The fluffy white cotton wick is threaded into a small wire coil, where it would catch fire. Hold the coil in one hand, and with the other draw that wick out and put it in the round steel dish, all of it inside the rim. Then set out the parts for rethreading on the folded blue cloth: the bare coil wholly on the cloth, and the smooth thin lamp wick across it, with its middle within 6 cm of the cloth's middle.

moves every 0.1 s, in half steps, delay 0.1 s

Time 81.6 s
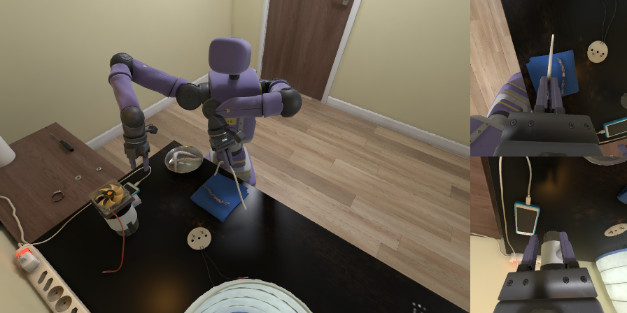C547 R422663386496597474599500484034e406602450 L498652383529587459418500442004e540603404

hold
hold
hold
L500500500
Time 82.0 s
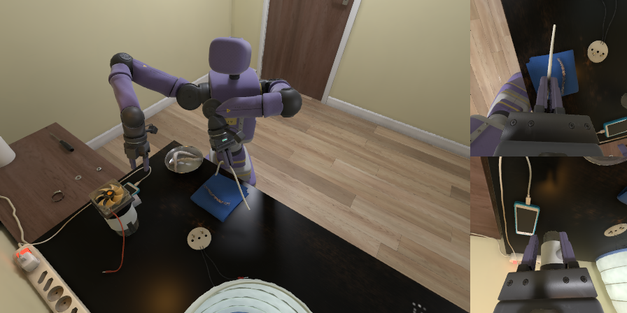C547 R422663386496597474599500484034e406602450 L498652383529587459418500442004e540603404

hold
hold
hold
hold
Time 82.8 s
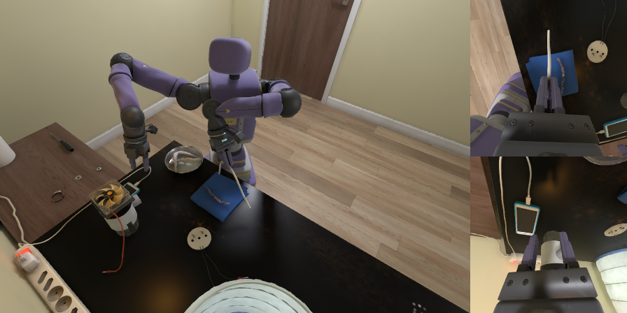C547 R422663386496597474599500484034e406602450 L497652383529587459418500442004e539603404

hold
hold
hold
hold
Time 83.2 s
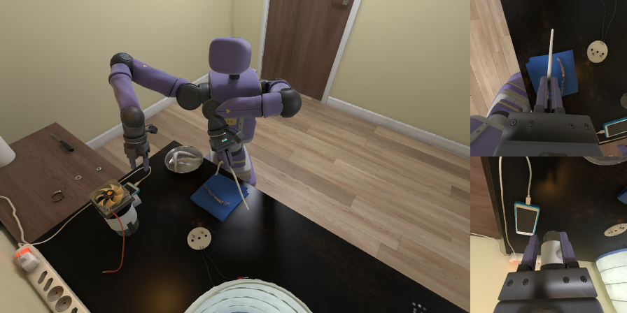C547 R422663386496597474599500484034e406602450 L497652383529587459418500442004e539603404

hold
hold
hold
hold
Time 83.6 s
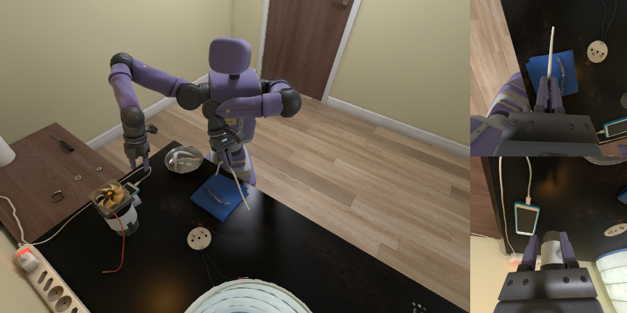C547 R422663386496597474599500484034e406602450 L497652383529587459418500442004e539603404

hold
hold
hold
hold
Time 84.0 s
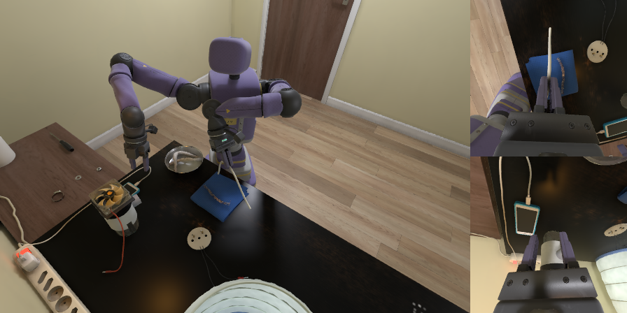C547 R422663386496597474599500484034e406602450 L497652383529587459418500442004e539603404

hold
hold
hold
hold
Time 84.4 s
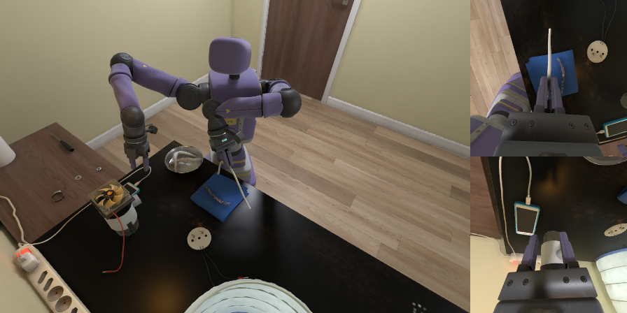C547 R422663386496597474599500484034e406602450 L497652383529587459418500442004e539603404

hold
hold
hold
hold
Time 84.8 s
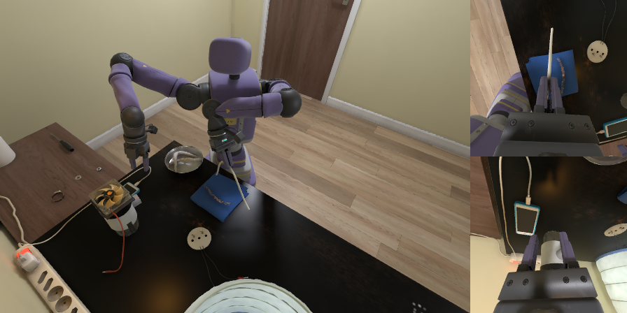C547 R422663386496597474599500484034e406602450 L497652383529587459418500442004e539603404

hold
hold
hold
hold
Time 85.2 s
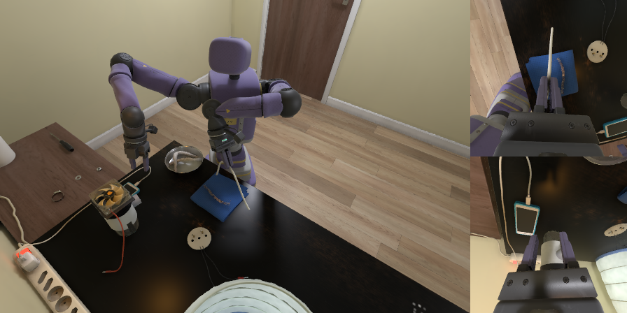C547 R422663386496597474599500484034e406602450 L497652383529587459418500442004e539603404

L502508503
L499522503500498500500
L499538503500496500500
L499552503498496501500
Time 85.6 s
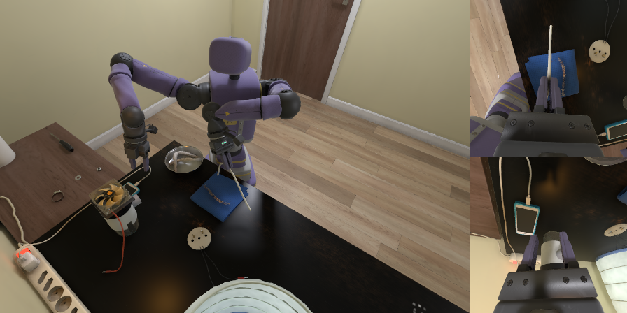C547 R422663386496597474599500484034e406602450 L497656383529587460419500441004e539605404

L500560504500496500500
L499564503500494500500
L499564503501494502500
L499562503501494502500
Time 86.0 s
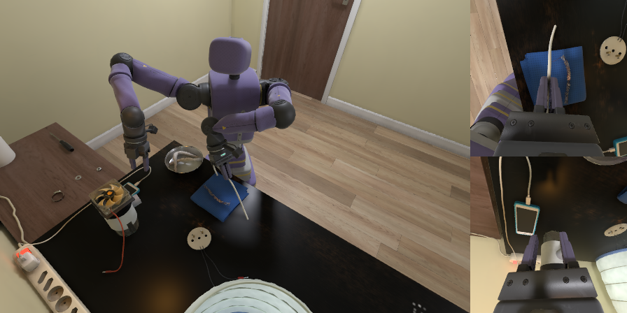C547 R422663386496597474599500484034e406602450 L497670383531587461421500438004e536612401

L499558503498496501500
L499550503498498501500
L500536504500498500500
L502524503
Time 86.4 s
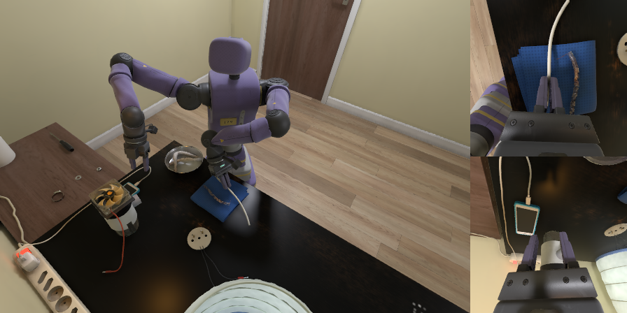C547 R422663386496597474599500484034e406602450 L496682383532587462423500436004e533620400

L503512501
L502504503
hold
hold
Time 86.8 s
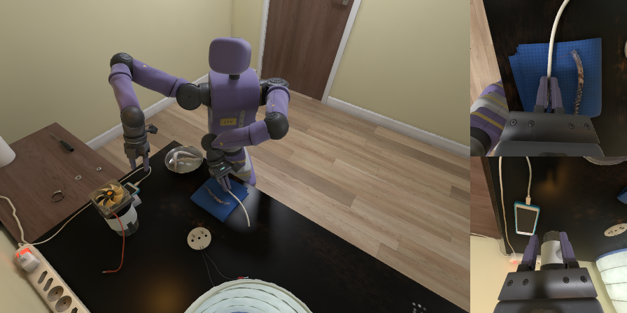C547 R422663386496597474599500484034e406602450 L496685383532587462424500436004e533622400

L501498502
hold
L501498502500500500517
hold
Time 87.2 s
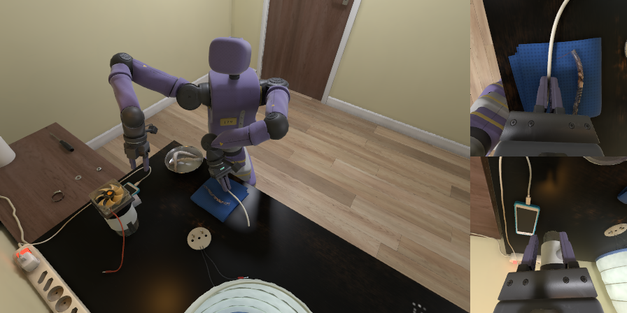C547 R422663386496597474599500484034e406602450 L496685383532587462424500436004e533622400

hold
hold
L504500502498500501511
hold
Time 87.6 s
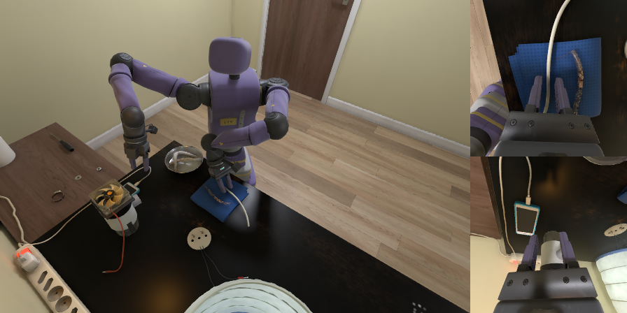C547 R422663386496597474599500484034e406602450 L496685383532587462424500436021e533622400

L501498502
L501496502
L501492502
L502480503
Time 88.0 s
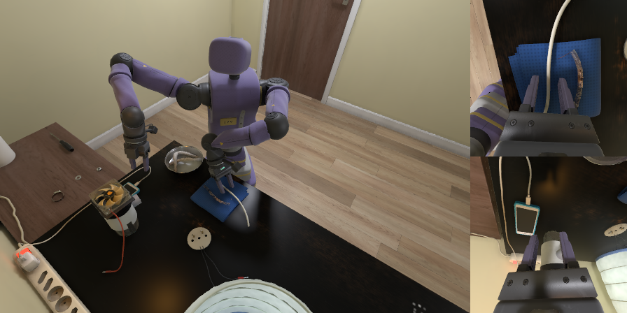C547 R422663386496597474599500484034e406602450 L496685383532586461424500436032e533622400

L504462502e504474502
L507440505e510462506
L508420509e512452509
L510410513
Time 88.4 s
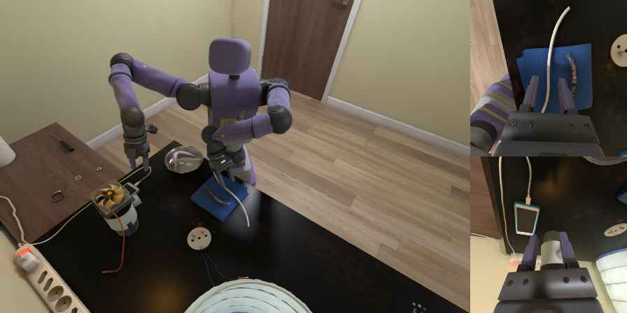C547 R422663386496597474599500484034e406602450 L497674383532587461423499436032e535616400

L511412515
L509432511502498499500
L507456508
L505476504
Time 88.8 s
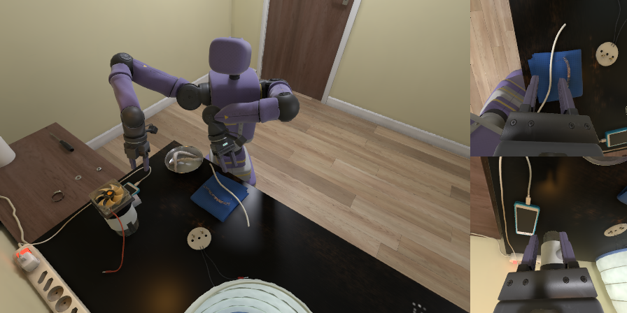C547 R422663386496597474599500484034e406602450 L499658385532587462424500435032e538606403

hold
hold
hold
hold
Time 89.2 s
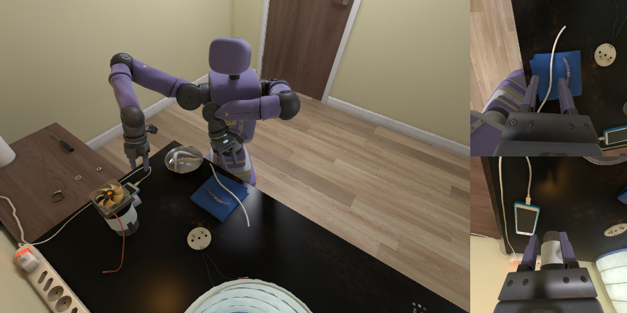C547 R422663386496597474599500484034e406602450 L499656386532587462424500435032e539605404

hold
hold
hold
hold
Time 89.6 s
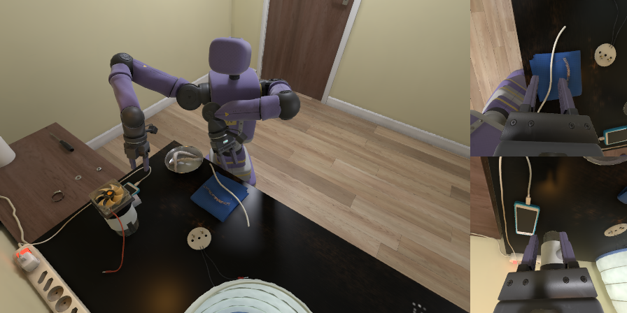C547 R422663386496597474599500484034e406602450 L499656386532587462424500435032e539605404

hold
hold
hold
hold
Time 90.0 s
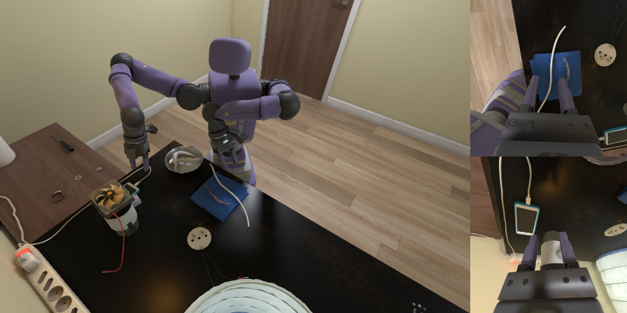C547 R422663386496597474599500484034e406602450 L499656386532587462424500435032e539605404

hold
hold
hold
hold
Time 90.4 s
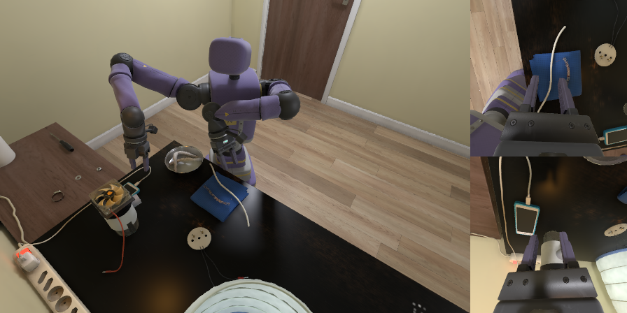C547 R422663386496597474599500484034e406602450 L499656386532587462424500435032e539605404

done
